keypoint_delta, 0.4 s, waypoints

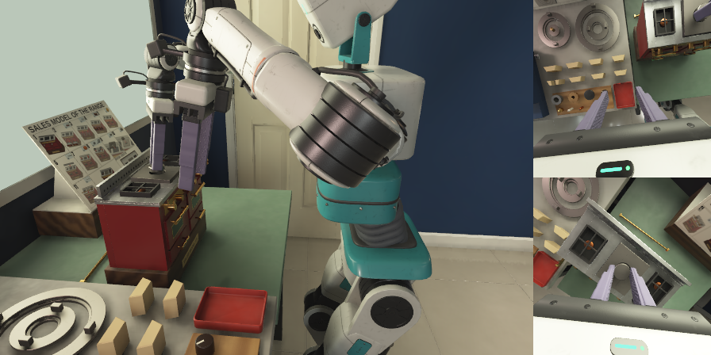R -283 303 838, -16 98 -7, -40 0 92, 35. L -130 228 569, -19 98 2, 11 0 99, 63. Base. Camera 592, 0 38 92, 100 1 0

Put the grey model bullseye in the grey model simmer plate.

R500508500496500510504500492 L500500500 B500500500
